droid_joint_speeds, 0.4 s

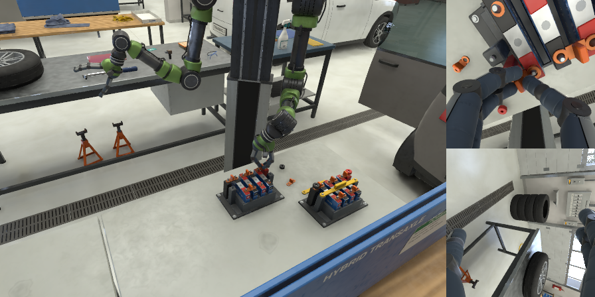R joints 61 5 126 0 -109 -1, 337 -673 389, 44 -76 -47, 24 -41 88, 126, tips 0 -75 146, 12 74 147, -12 74 147. L joints -5 -5 102 37 -92 103, 424 130 135, -4 5 -100, 7 -100 -6, 2, tips 0 11 146, 12 -7 145, -12 -10 148. Torso joints 841. Base. Camera 1377 127 911, -79 -14 -60, -20 98 3

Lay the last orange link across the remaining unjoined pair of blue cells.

[0.00, 0.00, 0.00, 0.00, 0.00, 0.00, 0.00, 0.000, 0.000, 0.000, 0.000, 0.000, 0.000, 0.000, 0.000, 0.000, 0.21, -0.10, 0.20, 0.01, -0.13, -0.01, 0.85, 0.000, 0.017, 0.000, 0.000, -0.019, 0.002, 0.000, -0.017, 0.000, 0.000, 0.000, 0.000, 0.000]
